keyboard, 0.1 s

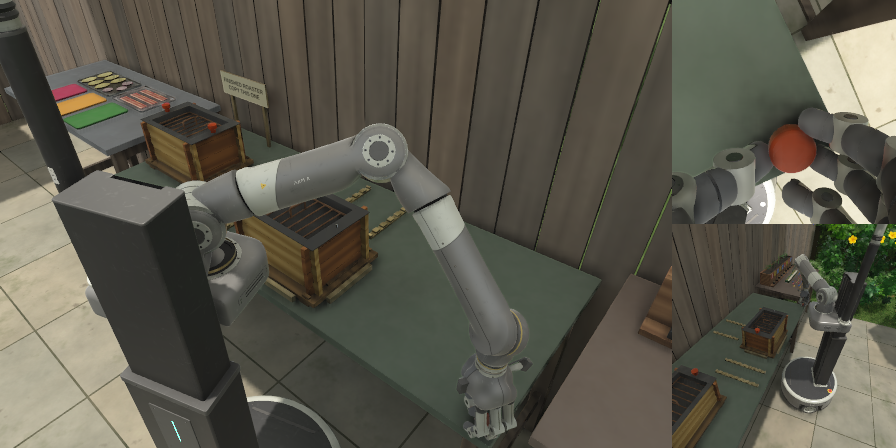R 271 983 605, 0 100 0, 29 0 -96, 24, tips 0 -20 174, 30 19 176, 0 28 179, -30 10 174. Base. Camera 1016, -2 59 80, 100 4 0

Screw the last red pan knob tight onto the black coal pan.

> r7 x15 thumb 0 -3 1 index 0 1 0 middle 0 1 1 ring 0 1 0
